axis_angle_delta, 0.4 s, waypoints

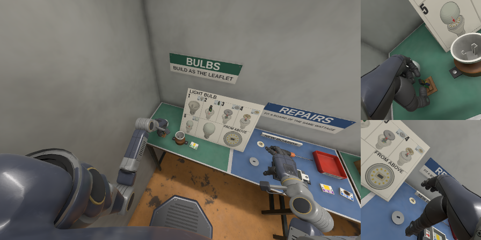R 393 -333 149, 47 -3 -88, 88 -6 47, 96, tips 15 -12 123, 21 106 124, 4 106 125, -13 107 122, -28 104 102. L 508 222 42, 0 0 -100, -99 15 0, 14, tips 17 -26 106, 17 -67 107, 6 -44 74, -10 -40 66, -22 -39 59. Base. Camera 106 16 704, 61 14 -78, 22 -98 0

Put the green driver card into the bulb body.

right position: 0.0 0.0 0.0
left position: 0.0 0.0 -0.5; rotation: 0.14 -0.82 0.56 0.1; gripper: 1.4; thumb: 0.0 0.0 0.0; index: 0.0 0.0 0.0; middle: 0.0 0.0 0.0; ring: 0.0 0.0 0.0; little: 0.1 0.0 -0.1
base: 0.0 0.0 0.0
